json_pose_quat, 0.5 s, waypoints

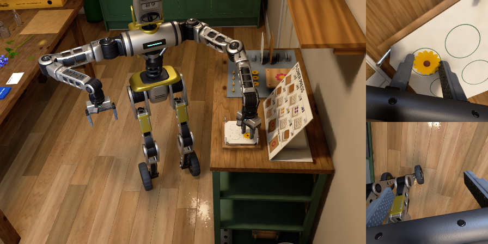R 300 -340 124, 0 0 -100, 0 -100 0, 110. L 589 295 52, 0 0 -100, -93 -38 0, 40. Base. Camera 1692 -298 1253, -72 18 -67, 31 95 -8
{"right": {"position": [0.300, -0.340, 0.124], "rotation": [0.000, -1.000, 0.000, 0.000], "gripper": 0.110}, "left": {"position": [0.589, 0.295, 0.052], "rotation": [0.002, 0.830, -0.558, 0.000], "gripper": 0.040}, "base": [0.000, 0.000, 0.000]}

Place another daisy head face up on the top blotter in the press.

{"right": {"position": [0.299, -0.341, 0.124]}, "left": {"rotation": [-0.002, 0.830, -0.558, 0.002], "gripper": 0.052}}
